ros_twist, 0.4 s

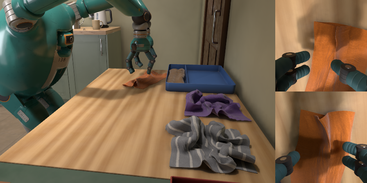R 539 -85 66, 0 0 -100, -99 17 1, 62, tips 0 -40 146, 12 39 147, -12 39 147. L 540 71 62, 3 0 -100, 98 -17 3, 30, tips 0 23 144, 12 -24 146, -12 -24 146. Base. Camera 702 -1106 318, -16 93 -32, 99 17 -1

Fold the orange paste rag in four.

right_twist: {linear: {x: 0.046, y: -0.012, z: 0.058}, angular: {x: 0.01, y: -0.02, z: 0.00}}
right_gripper: {position: 0.075}
right_thumb: {thumb_x: 0.000, thumb_y: -0.014, thumb_z: 0.000}
right_index: {index_x: 0.000, index_y: 0.013, index_z: 0.000}
right_middle: {middle_x: 0.000, middle_y: 0.013, middle_z: 0.000}
left_twist: {linear: {x: -0.022, y: 0.023, z: 0.072}, angular: {x: 0.00, y: -0.16, z: 0.00}}
left_gripper: {position: 0.029}
left_thumb: {thumb_x: 0.000, thumb_y: 0.024, thumb_z: 0.007}
left_index: {index_x: 0.000, index_y: -0.013, index_z: 0.006}
left_middle: {middle_x: 0.000, middle_y: -0.013, middle_z: 0.006}
cmd_vel: {linear: {x: 0.000, y: 0.000}, angular: {z: 0.000}}
